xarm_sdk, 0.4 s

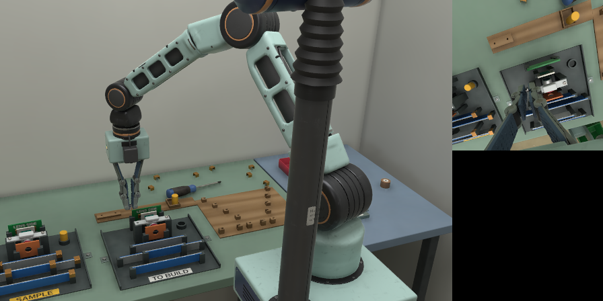R 464 288 112, 0 0 -100, -5 -100 0, 7. Base. Camera -694 529 803, 83 -36 -43, -38 -92 3
arm.set_servo_cartesian([463.9, 288.3, 112.2, -180.0, -0.1, -3.1])
arm.set_gripper_position(43)
base.move(0.0, 0.0, 0.0)

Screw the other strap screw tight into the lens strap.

arm.set_servo_cartesian([442.8, 279.4, 105.8, -180.2, 0.1, 30.2])
arm.set_gripper_position(0)
base.move(0.1, 0.0, 0.0)
